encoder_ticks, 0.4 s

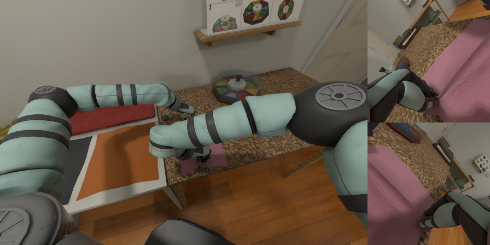R joints 119 6 -96 91 -132 126 -59, 393 74 833, -3 -1 -100, 51 -86 0, 0, tips 13 32 106, 18 42 105, 5 43 107. L joints 86 71 -80 103 105 -44 0, 562 172 833, 5 2 -100, -51 86 0, 0, tips 11 -32 104, 18 -40 105, 4 -41 106. Torso joints 157. Base. Head 20 36. Camera 201 32 1266, 60 28 -75, 33 -94 -8
3403,2117,961,3086,552,3486,1373,0,13,32,106,18,42,105,5,43,107,3031,2854,1137,3218,3245,1544,2049,0,11,-32,104,18,-40,105,4,-41,106,157,0,0,2048,2277,2453

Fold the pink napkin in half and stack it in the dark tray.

3435,2133,974,3098,570,3498,1355,0,15,60,95,16,25,98,4,32,102,3072,2873,1128,3227,3290,1521,2049,0,15,-52,96,16,-26,98,4,-32,101,156,0,0,2048,2277,2453
